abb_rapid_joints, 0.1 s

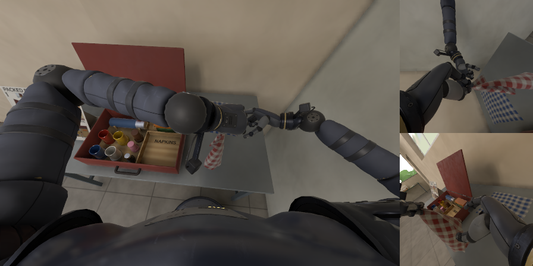R joints 3 69 -20 116 124 -39 3, 408 -182 292, -28 83 -47, 95 32 0, 67, tips 15 6 124, 24 88 126, 6 88 125, -10 40 66, -21 39 60. L joints 88 16 -85 133 49 -68 12, 358 -105 377, 58 -8 -81, 15 99 1, 0, tips 14 -42 123, 25 -48 125, 6 -44 124, -10 -43 56, -22 -42 51. Torso joints 829. Base. Head -3 58. Camera 119 -4 726, 53 -3 -85, -5 -100 0
T_ROB_R: MoveAbsJ [2.7,69.1,-19.7,116.5,124.1,-39.4,2.9], vmax, fine, tool0;
T_ROB_R: g_MoveTo 67.1;
T_ROB_R: Set_thumb [14.8,5.6,124.4];
T_ROB_R: Set_index [23.8,87.7,125.6];
T_ROB_R: Set_middle [6.1,87.7,125.3];
T_ROB_R: Set_ring [-9.8,40.2,65.9];
T_ROB_R: Set_little [-21.0,38.9,59.6];
T_ROB_L: MoveAbsJ [87.6,16.3,-84.7,132.7,49.1,-68.3,11.8], vmax, fine, tool0;
T_ROB_L: g_MoveTo 0.0;
T_ROB_L: Set_thumb [14.3,-41.7,123.4];
T_ROB_L: Set_index [24.8,-48.4,125.1];
T_ROB_L: Set_middle [5.8,-43.7,123.6];
T_ROB_L: Set_ring [-10.0,-42.7,55.7];
T_ROB_L: Set_little [-21.8,-41.6,50.7];
Set_torso [829.0];
Set_base [0.0,0.0,0.0];
Set_head [-3.0,58.1];

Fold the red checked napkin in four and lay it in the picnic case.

T_ROB_R: MoveAbsJ [4.0,67.3,-23.2,118.0,119.8,-36.8,5.4], vmax, fine, tool0;
T_ROB_R: g_MoveTo 54.2;
T_ROB_R: Set_thumb [15.2,13.1,124.4];
T_ROB_R: Set_index [23.8,85.8,125.6];
T_ROB_R: Set_middle [6.1,85.2,125.2];
T_ROB_R: Set_ring [-9.9,40.1,65.5];
T_ROB_R: Set_little [-20.9,38.9,58.7];
T_ROB_L: g_MoveTo 0.4;
T_ROB_L: Set_thumb [19.4,-73.3,106.4];
T_ROB_L: Set_index [18.0,-31.6,116.4];
T_ROB_L: Set_middle [3.8,-31.3,115.3];
T_ROB_L: Set_ring [-10.5,-42.2,56.1];
T_ROB_L: Set_little [-21.3,-41.4,51.3];
Set_head [-3.0,57.9];
